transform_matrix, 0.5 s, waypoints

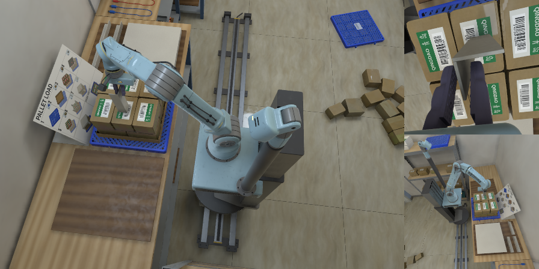R 530 -98 340, 0 37 -93, 100 0 0, 17. Base. Camera 109 496 1391, 4 -39 -92, -99 -12 0
matrix: 0.000 1.000 -0.002 0.530 0.929 0.001 0.370 -0.098 0.370 -0.002 -0.929 0.340; gripper: 0.017
base: 0.000 0.000 0.000

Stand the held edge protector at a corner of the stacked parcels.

matrix: -0.001 1.000 0.002 0.525 1.000 0.001 0.011 -0.097 0.011 0.002 -1.000 0.353
